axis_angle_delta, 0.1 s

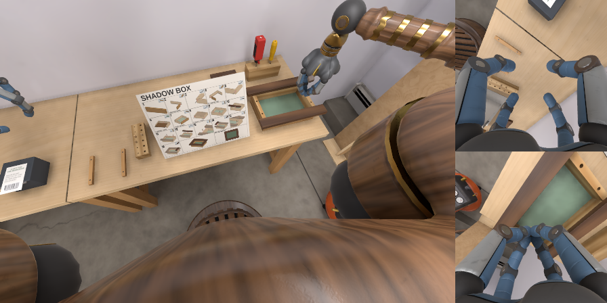R 538 -489 182, 0 1 -100, 100 -9 0, 2, tips 0 -11 178, 11 -1 179, 0 11 179, -11 0 179. L 596 560 306, 0 0 -100, 16 99 0, 85, tips 0 53 179, 53 0 179, 1 -52 178, -52 0 178. Base. Camera 94 -16 745, 41 -11 -91, -26 -97 0

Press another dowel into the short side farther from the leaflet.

right position: 0.8 -5.1 -0.9; rotation: -0.14 0.05 0.99 3.5; gripper: 0.0; thumb: 0.0 0.8 -0.4; index: -1.1 0.0 -0.6; middle: 0.0 -1.3 -0.7; ring: 1.1 0.0 -0.6
left position: 0.0 0.0 -0.2; rotation: -0.43 0.90 0.01 0.1; thumb: 0.0 0.0 0.0; index: 0.0 0.0 0.0; middle: 0.1 0.0 0.0; ring: 0.0 0.0 0.0
base: 0.0 0.0 0.0
